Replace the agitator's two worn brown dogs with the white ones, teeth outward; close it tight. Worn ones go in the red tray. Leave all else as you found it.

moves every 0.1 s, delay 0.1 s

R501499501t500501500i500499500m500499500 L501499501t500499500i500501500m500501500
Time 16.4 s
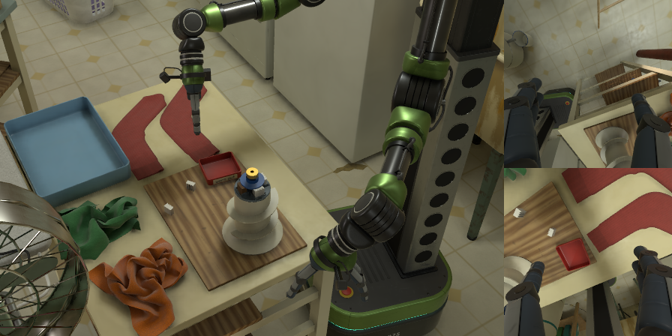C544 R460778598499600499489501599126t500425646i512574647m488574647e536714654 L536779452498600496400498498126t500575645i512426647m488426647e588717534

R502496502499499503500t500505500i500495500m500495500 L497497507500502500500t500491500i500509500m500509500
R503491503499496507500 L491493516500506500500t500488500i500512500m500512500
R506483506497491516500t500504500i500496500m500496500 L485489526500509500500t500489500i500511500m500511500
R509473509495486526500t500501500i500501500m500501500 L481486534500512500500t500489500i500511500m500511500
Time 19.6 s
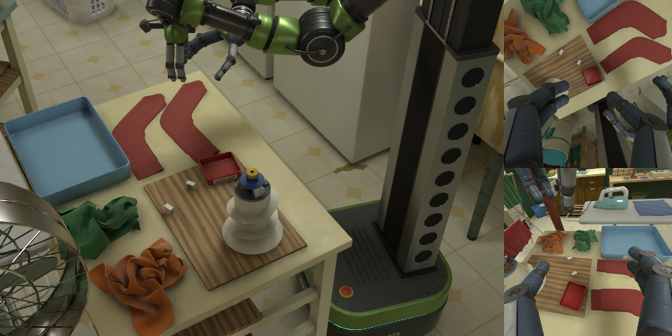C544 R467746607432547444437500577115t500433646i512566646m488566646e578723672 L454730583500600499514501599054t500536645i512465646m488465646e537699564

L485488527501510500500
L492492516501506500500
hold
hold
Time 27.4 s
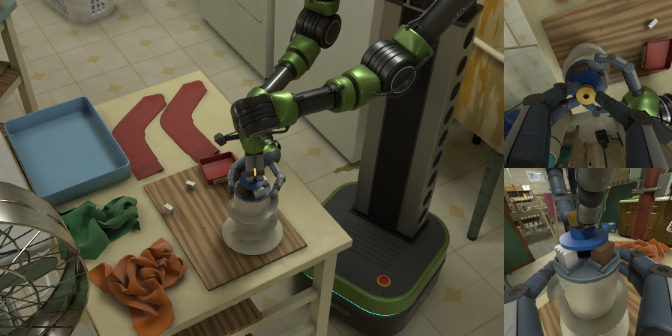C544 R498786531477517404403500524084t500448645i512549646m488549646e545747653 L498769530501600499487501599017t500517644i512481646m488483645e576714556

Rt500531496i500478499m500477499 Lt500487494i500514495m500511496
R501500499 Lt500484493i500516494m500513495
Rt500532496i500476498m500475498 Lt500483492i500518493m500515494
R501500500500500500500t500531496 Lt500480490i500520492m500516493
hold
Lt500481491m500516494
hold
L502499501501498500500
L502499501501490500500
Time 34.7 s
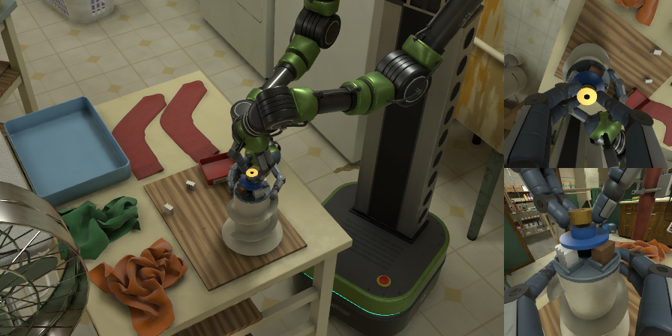C544 R498786531477517404403500524081t500450645i512548646m488548646e545747652 L498769529502600500414502551017t500518645i512483646m488484646e586726562

L501498501500472502500t500497499i500502499m500502499
L501499501500511501500t500501500i500499500m500499500
L501499501499545500500t500502500i500497500m500497500
L501499501499564500500t500503500i500496500m500496500
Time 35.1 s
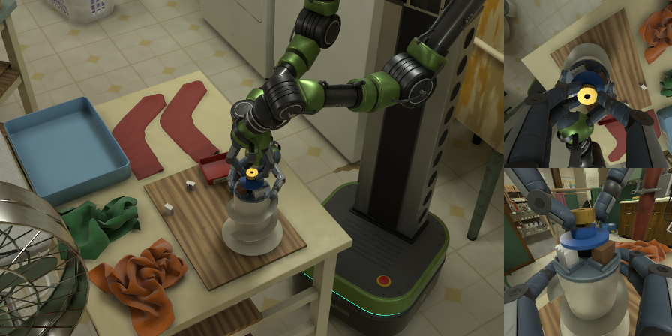C544 R498786531477517404403500524081t500450645i512548646m488549646e545747652 L498768529501600501401501511019t500519645i512482646m488484646e590730566

L500499500500572501500
L500499500501575501500t500501500i500504500m500504500
L500498500502572501500i500504500m500504500
L500498501502562501500i500504500m500504500
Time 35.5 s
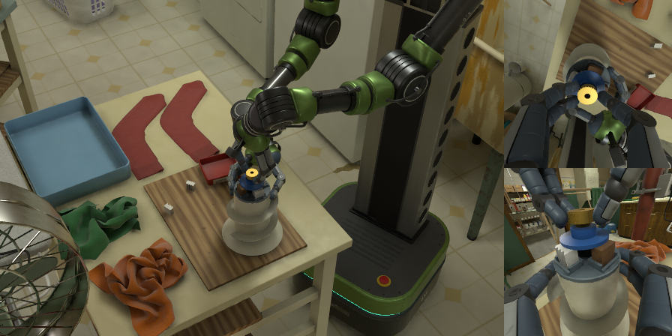C544 R498786531476517404403500524081t500450645i512548646m488549646e545747652 L498769529501600499440502580023t500522645i512481646m488482646e581720558

L500498501502527501500i500501500m500499500
L500498501501489500500t500496499i500503499m500503499
L500499501500455500500t500491497i500507497m500507497
L501499501500437500500t500488496i500510497m500510497
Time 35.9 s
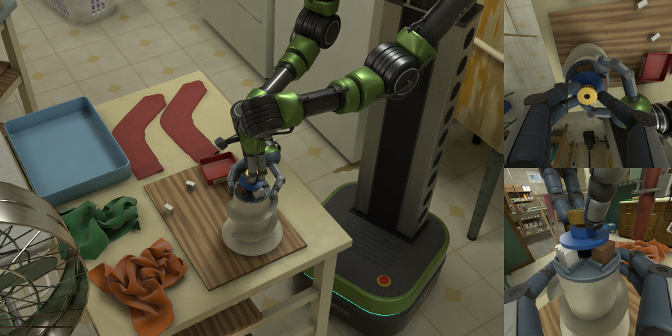C544 R498786531477517404403500524081t500450645i512548646m488549646e545747652 L498768529500600500468500595022t500522645i512482647m488482647e578717556

L501499501500428500500i500508497m500511496
L501498501500425501500i500507498
L500499501500427501500
L500498501499437502500t500493498i500505499m500507498
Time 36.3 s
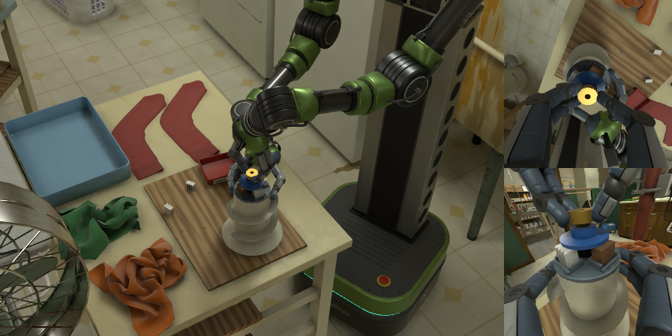C544 R498786531477517404403500524081t500450645i512548646m488549646e545747652 L498768529502600500414502551018t500519644i512485646m488484646e586726562

L500498501499472502500t500497499i500502499m500502499
L501499501500511502500t500501500i500499500m500499500
L501499501500545501500t500502500i500498500m500497500
L501499500500563500500t500502500i500498500m500497500
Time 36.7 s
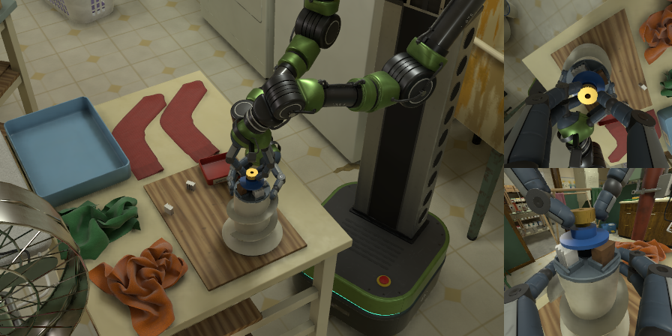C544 R498786531476517404403500524081t500450645i512548646m488549646e545747652 L498768529501600500401501511020t500521644i512483646m488484646e590730566

L500499500500572500500
L500499500501575501500t500502501i500504500m500503500
L500498500502573501500i500499500
L500498501502562501500t500502501i500499500
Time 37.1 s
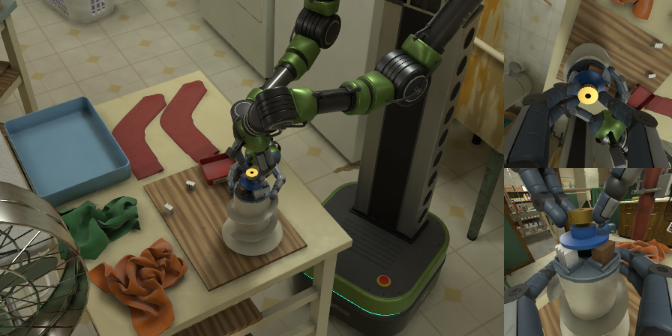C544 R498786531476517404403500524081t500450645i512548646m488549646e545747652 L498768529502600499433502574024t500523645i512482646m488482646e583723560

L500498502501527501500t500498500i500502500m500500499
L500498502501488501500t500493498i500506499m500503499
L500499501500455500500t500488496i500510497m500507497
L501499500500437500500t500489496i500511496m500508497
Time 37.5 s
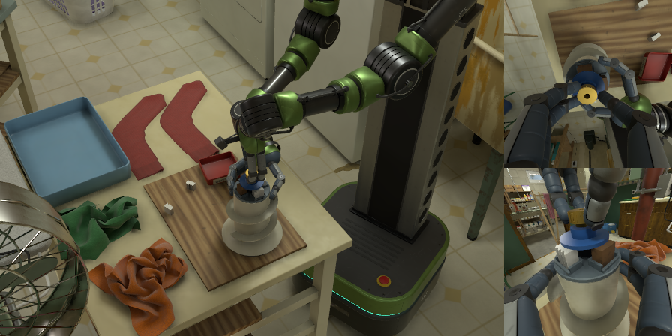C544 R498786531476517404403500524081t500450645i512548646m488549646e545747652 L498768529500600500463501593020t500520645i512482647m488483646e580719557

L501499501500428500500t500490497i500511496m500509497
L501499501500425501500t500492497i500509497m500507498
L500498501500427502500t500491497i500509497m500507498
L500498500500434502500t500490497i500510497m500508498
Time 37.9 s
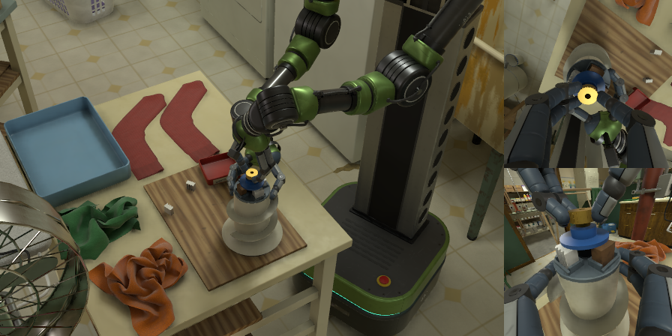C544 R498786531476517404403500524081t500450645i512548646m488549646e545747652 L498768529502600500414502551018t500520644i512483646m488485645e586726562

L500498500499454502500m500507498
L500498500499474502500
hold
Lt500494498i500506498m500504499
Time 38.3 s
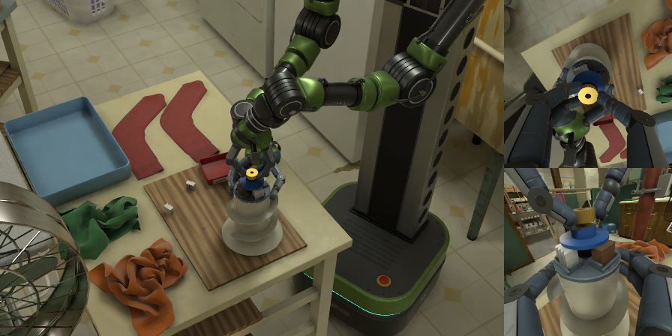C544 R498786531476517404403500524081t500450645i512548646m488549646e545747652 L498768529501600500400501496018t500520644i512484646m488485646e590731568

hold
L501499501500499500500
Lm500505498
hold
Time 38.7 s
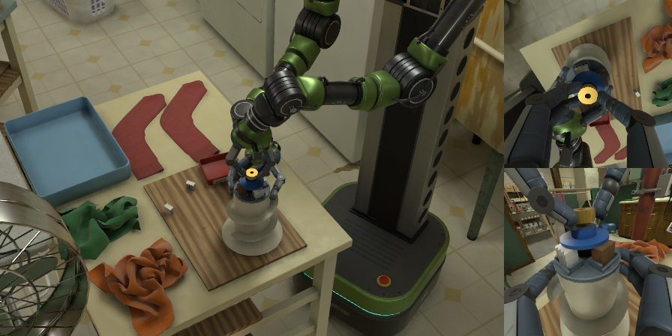C544 R498786531476517404403500524081t500450645i512548646m488549646e545747652 L498768529500600500400500493019t500520644i512483647m488485646e591731568

hold
L501499500500519500500t500495499i500505499m500503499
L501499501500539500500t500498500i500502500m500501500
L501500500500558500500t500501500i500499500m500499500
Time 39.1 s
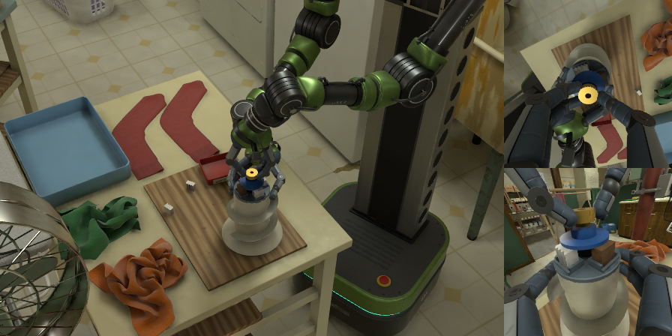C544 R498786531476517404403500524081t500450645i512548646m488549646e545747652 L498768529501600500400501501019t500520645i512483647m488485646e591731568

L500500500500568500500t500502500i500498500m500497500
L500500499501573500500t500503499i500498499m500496500
L499499500501575501500t500501501i500504500m500502501
L499499499502573501500t500496500i500505499m500503500
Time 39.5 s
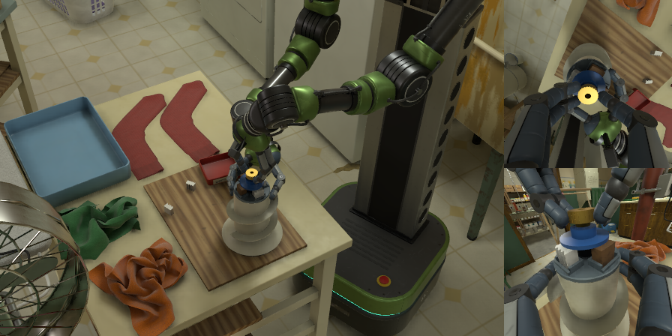C544 R498786531476517404403500524081t500450645i512548646m488549646e545747652 L498769529502600499433502574024t500523645i512481647m488483646e583723560

L500499500502563501500t500491498i500509497m500507498
L500498501502528501500t500488496i500511496m500509497
L500498501501488501500i500509497m500508497
L500498501500455500500t500489497i500509497m500510497
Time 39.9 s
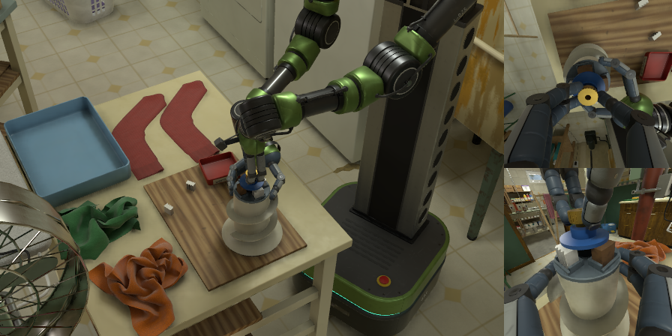C544 R498786531476517404403500524081t500450645i512548646m488549646e545747652 L498769529501600500472500596017t500520644i512485646m488485646e577715556

L500498501500436500500
L500498501500428501500t500494498i500506498m500507498
L500498501500425501500
L500498501500428502500
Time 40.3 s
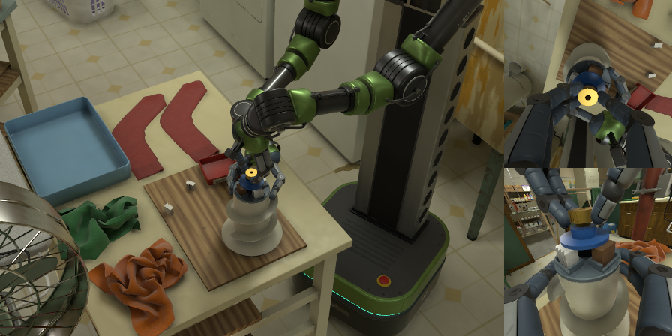C544 R498786531476517404403500524081t500450645i512548646m488549646e545747652 L498769529502600500419502559017t500520645i512485646m488485646e584724560

L500498501500438502500t500495498i500504498m500505498
L500498501500473502500t500498500i500501500m500502500
L500498501500512501500t500501500i500499500m500499500
L500498501500545500500t500502500i500498500m500498500
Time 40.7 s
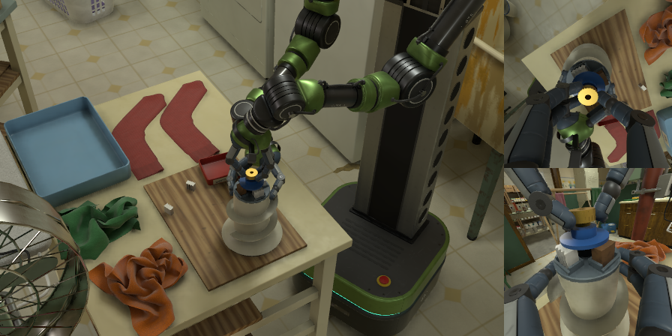C544 R498786531476517404403500524081t500450645i512548646m488549646e545747652 L498768529501600500401501512019t500521645i512483647m488484647e590730566

L501499500500563500500t500503500i500497500m500497500
L501499500500572501500t500503500m500497500
L501499500501575501500t500501501i500504500m500501500
L500499501502573501500t500496500i500504499m500505499
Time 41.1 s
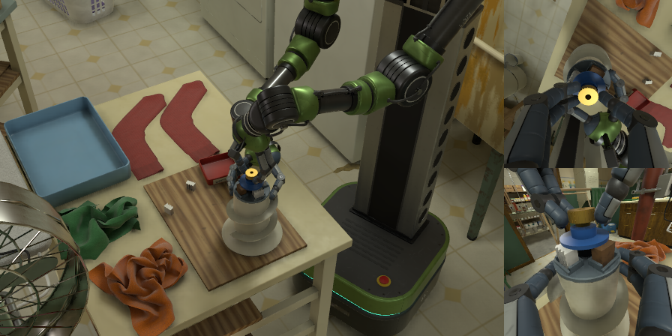C544 R498786531476517404403500524081t500450645i512548646m488549646e545747652 L498768529501600499433502574025t500524645i512482647m488482647e583723560

L500498501502563500500t500491497i500507497m500509497
L500498502502528500500t500495500i500502500m500501500
L500498502501488501500t500497499i500503500m500503499
L501498501500455501500t500493497i500507498m500507497
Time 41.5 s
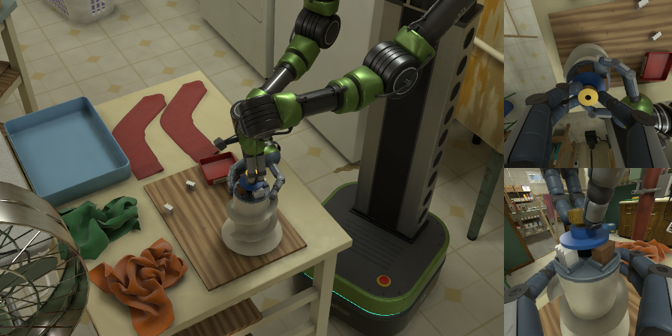C544 R498786531476517404403500524081t500450645i512548646m488549646e545747652 L497768529501600500469501595020t500521645i512484647m488483647e577716556

L501499501500436500500t500489495i500511496m500512495
L501499501500428500500t500490496i500509496
L501498501500425501500t500490497i500508497
L500498501500427502500m500511497
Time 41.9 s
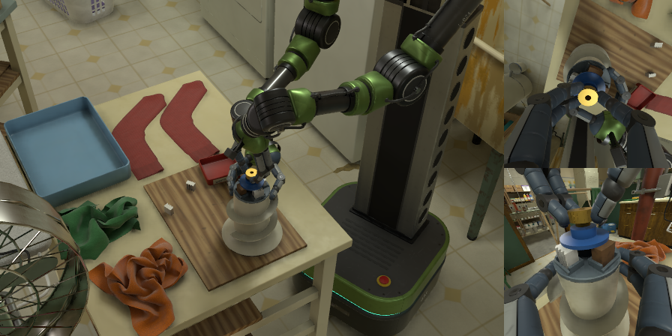C544 R498786531476517404403500524081t500450645i512548646m488549646e545747652 L498769529502600500414502552017t500520644i512486646m488485646e586726562

L500498501500437502500t500492498i500506498m500508498
L500498501500472502500t500497499i500502499m500502499
L500498501500511502500t500501500i500499500m500499500
L500498501500544501500t500502500i500498500m500498500
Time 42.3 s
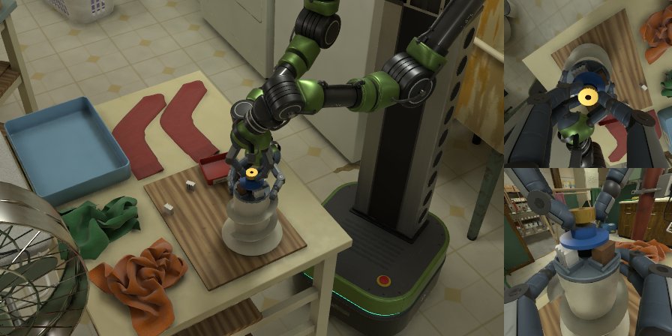C544 R498786531476517404403500524081t500450645i512548646m488549646e545747652 L498768529501600501400501509018t500520644i512485646m488484646e590730566

L500499500500563501500t500503500i500498500m500497500
L500499500500572501500
L500499500501575501500t500502501m500504500
L500498500501572501500t500497500i500504499m500504499
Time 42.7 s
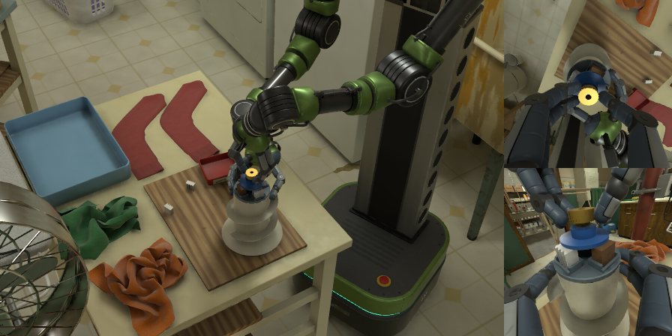C544 R498786531476517404403500524081t500450645i512548646m488549646e545747652 L498768529501600499426502567024t500524645i512482646m488481646e585725561

L500498501501562501500t500491498i500507498m500507498
L500498501501527501500t500488496i500510497m500509497
L500498501501488500500t500491497i500507498m500506498
L501498501500455500500t500491497i500509497m500508497
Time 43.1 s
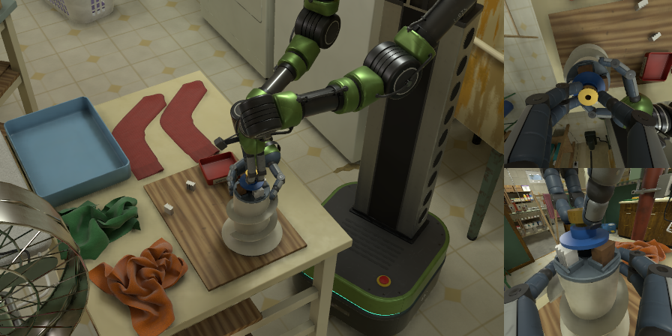C544 R498786531476517404403500524081t500450645i512548646m488549646e545747652 L498768529500600499472501596019t500521644i512484646m488485646e577716556

L501498501500436500500
L501498501500428501500
L501498501500425502500
L500498501500428502500t500489497i500509497m500509497
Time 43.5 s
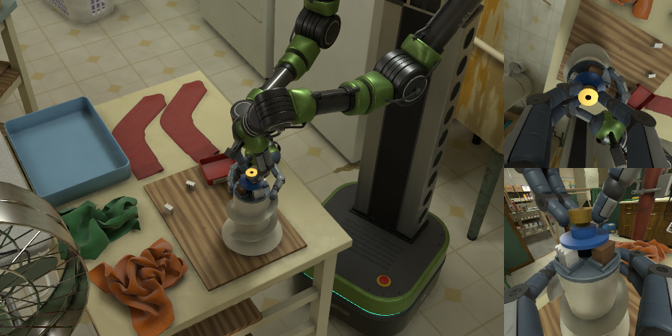C544 R498786531476517404403500524081t500450645i512548646m488549646e545747652 L498768529502600499419502559019t500521644i512485646m488485646e584724560

L500498501500438502500t500492498i500507498m500507498
L500498501500473502500t500497499i500502499m500502499
L500498501500512501500t500501500i500499500m500499500
L501499500500545500500t500502500i500498500m500498500
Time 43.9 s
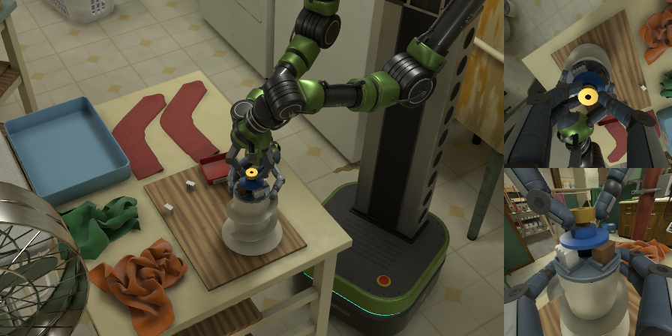C544 R498786531476517404403500524081t500450645i512548646m488549646e545747652 L498768529501600500400501508020t500521645i512484646m488484646e590730567

L501499500500563500500t500503500i500498500m500497500
L501499500500572501500
L500499500501575501500t500497500i500504500m500503500
L500498500501573501500t500492500
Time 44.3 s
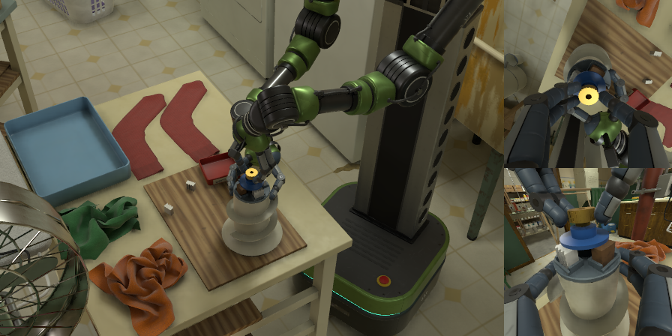C544 R498786531476517404403500524081t500450645i512548646m488549646e545747652 L498768529501600499433502574024t500524645i512482646m488482646e583723560

L500498501502562501500t500491500
L500498501502527500500t500498499i500503499m500501499
L501499501501488500500t500495497i500506497m500505498
L501499500500455500500t500491496i500510496m500508497
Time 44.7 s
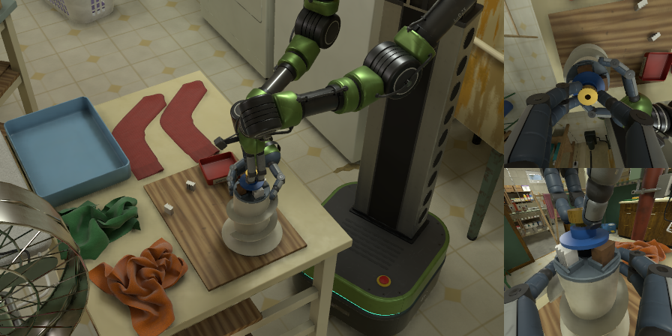C544 R498786531476517404403500524081t500450645i512548646m488549646e545747652 L498768529501600500468500595019t500521645i512484647m488484646e578716556

L501499501500437500500t500491496i500509496m500508497
L501498501500428501500t500489496i500510497m500509497
L501498501500425501500
L501498501500428502500
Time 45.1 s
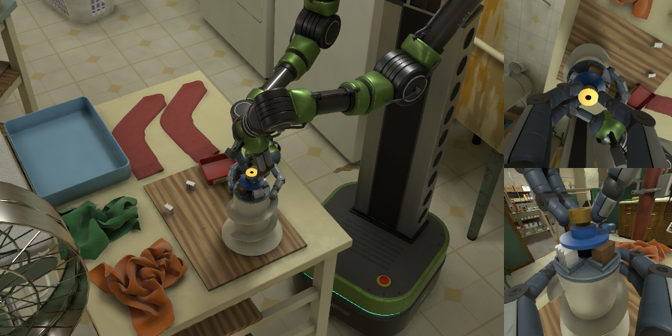C544 R498786531476517404403500524081t500450645i512548646m488549646e545747652 L498768529502600500420502559017t500520644i512485646m488486646e584724560

L500498501500438502500t500492498i500507498m500506498
L500498501499473502500t500497499i500502499m500502499
L500498501499511501500t500501500i500499500m500499500
L500498500500544501500t500502500i500498500m500498500
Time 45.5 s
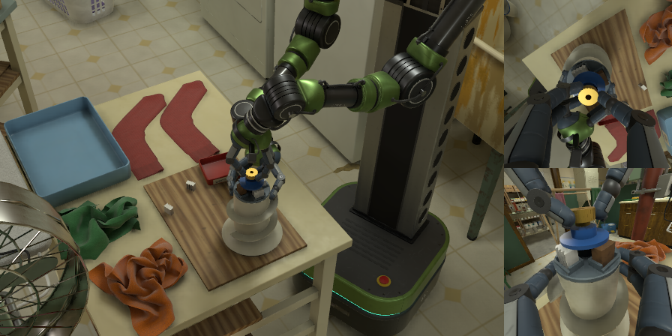C544 R498786531476517404403500524081t500450645i512548646m488549646e545747652 L498768529501600500400501508018t500521645i512485647m488485646e590730566

L501499500500563500500t500503500i500497500m500497500
L501499500500572501500
L500499500501575501500t500502501i500503500m500499501
L500498500502573501500t500496500i500504499m500503500
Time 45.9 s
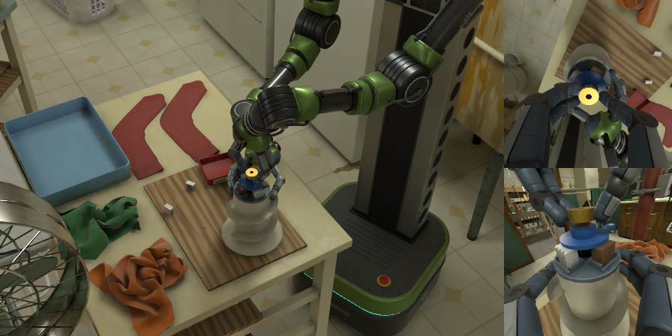C544 R498786531476517404403500524081t500450645i512548646m488549646e545747652 L498768529501600499433502574025t500524645i512482647m488482646e583723560

L500498501502563501500t500491498i500508498m500507498
L500498502501528501500t500487496i500510497m500510497
L501498501501488500500i500509497
L501498501500455500500t500489496i500510497m500510497
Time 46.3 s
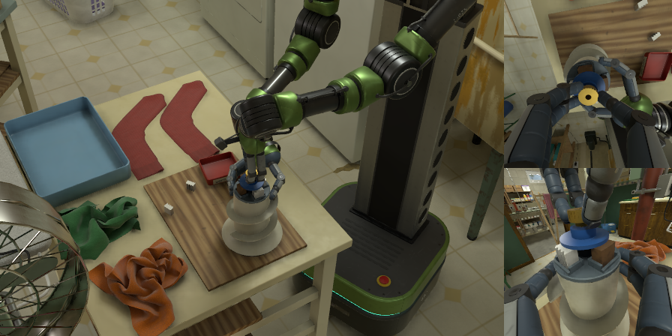C544 R498786531476517404403500524081t500450645i512548646m488549646e545747652 L498768529500600500472501596018t500520645i512485646m488484646e577716556

L501498500500436500500
L501498501500428501500
L501498501500425501500
L500498501500428502500
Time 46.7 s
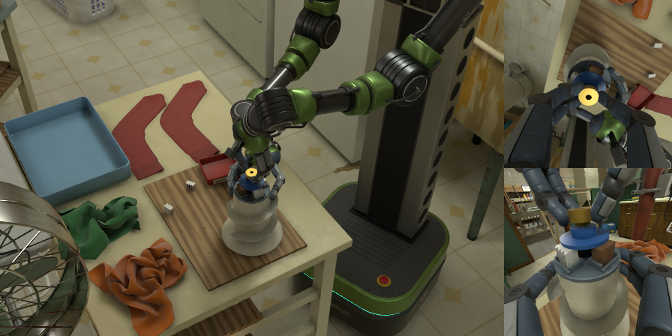C544 R498786531476517404403500524081t500450645i512548646m488549646e545747652 L498768529502600499420502559017t500521645i512486646m488485646e584724560

L500498500500435502500
L500498500500454502500
L500498500500474502500
hold
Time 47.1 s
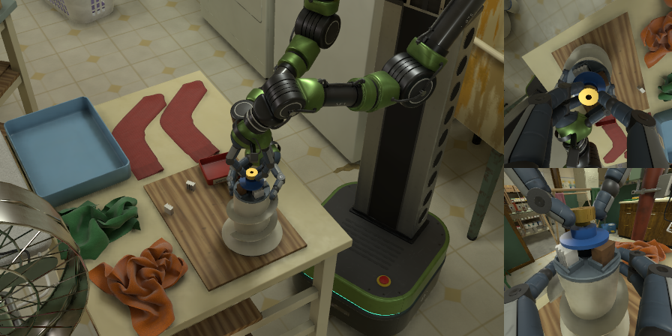C544 R498786531476517404403500524081t500450645i512548646m488549646e545747652 L498768529501600500400501498017t500521645i512486646m488485646e590731567

Lt500491497i500507497m500507497
Lt500490497i500508497m500508497
Lm500509497
L500498501500503500500t500492497i500507497m500507497
L501499501500518500500t500498499i500502499m500502499
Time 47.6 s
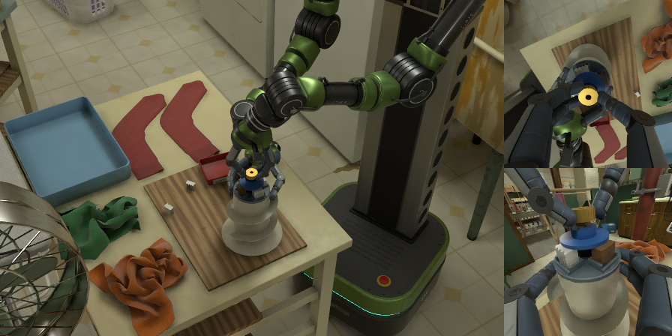C544 R498786531476517404403500524081t500450645i512548646m488549646e545747652 L498768529500600500400500493017t500520644i512486646m488485646e591731568

L501499501500537500500t500501500i500499500m500499500
L501499501500556500500t500502500i500498500m500498500
L500499501500567500500t500503500i500497500m500497500
L500499501501573500500m500497500
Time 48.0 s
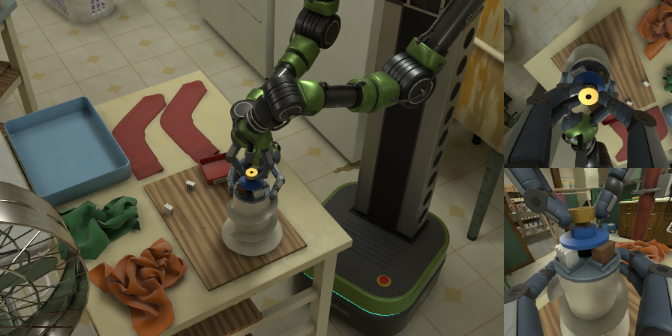C544 R498786531476517404403500524081t500450645i512548646m488549646e545747652 L498768529501600500403501523021t500522645i512484647m488483646e589729565

L500499501501575501500t500502501i500501500m500503500
L500498501502573501500t500497500i500505499m500504499
L500498502502562501500t500491498i500508498m500507498
L499498502501527501500t500487496i500510496m500509497
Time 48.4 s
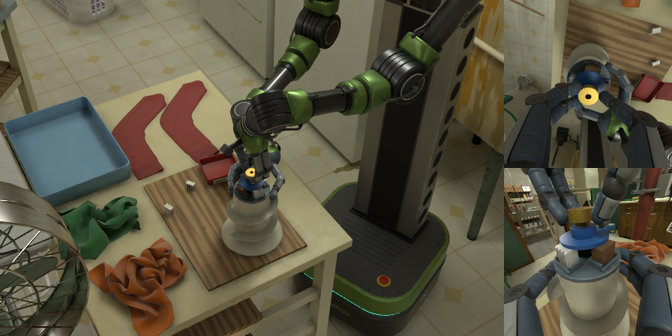C544 R498786531476517404403500524081t500450645i512548646m488549646e545747652 L498768529501600499457501590022t500523645i512484647m488484646e578717557

L499498502501488501500i500510496
L500498502500455500500i500513496m500509497
L500498501500436500500
L500498501500427501500
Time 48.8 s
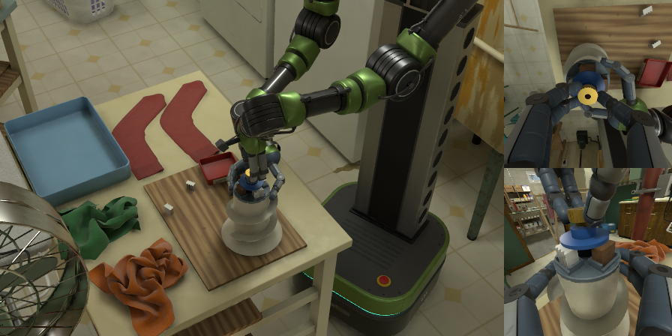C544 R498786531476517404403500524081t500450645i512548646m488549646e545747652 L498768529501600500449501586018t500520644i512484647m488485646e582721559

L500498501500425501500t500494499i500509497m500505499
L500498501500428502500
L499498501500438502500t500495499i500507498m500504499
L499498501500473502500t500498499i500502499m500501499
